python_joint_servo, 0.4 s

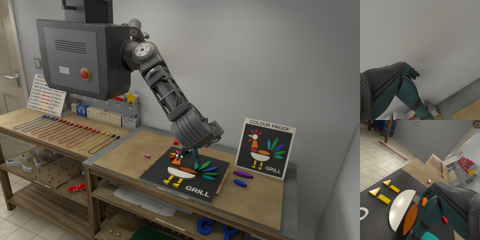R joints -44 47 16 109 86 -72 -100, 220 -387 81, 1 0 -100, -1 100 0, 72, tips 15 -13 123, 15 106 124, 6 44 74, -10 41 66. L joints 82 31 -67 110 53 -98 68, 540 59 481, 0 0 -100, -100 0 0, 96, tips 15 12 123, 21 -106 124, 4 -106 125, -13 -107 122. Torso joints 596. Base. Camera -760 -728 737, 85 35 -38, 41 -91 7
right.servo_j([-0.773, 0.815, 0.272, 1.910, 1.508, -1.252, -1.740])
right.gripper.move(0.072)
right.move_thumb(0.015, -0.013, 0.123)
right.move_index(0.015, 0.106, 0.124)
right.move_middle(0.006, 0.044, 0.074)
right.move_ring(-0.010, 0.041, 0.066)
left.servo_j([1.425, 0.544, -1.176, 1.913, 0.924, -1.710, 1.186])
left.gripper.move(0.096)
left.move_thumb(0.015, 0.012, 0.123)
left.move_index(0.021, -0.106, 0.124)
left.move_middle(0.004, -0.106, 0.125)
left.move_ring(-0.013, -0.107, 0.122)
torso.move(0.596)
base.move(0.000, 0.000, 0.000)

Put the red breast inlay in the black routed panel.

right.servo_j([-0.771, 0.814, 0.269, 1.911, 1.506, -1.251, -1.738])
left.servo_j([1.425, 0.546, -1.176, 1.914, 0.925, -1.710, 1.185])
base.move(0.000, 0.072, -0.001)
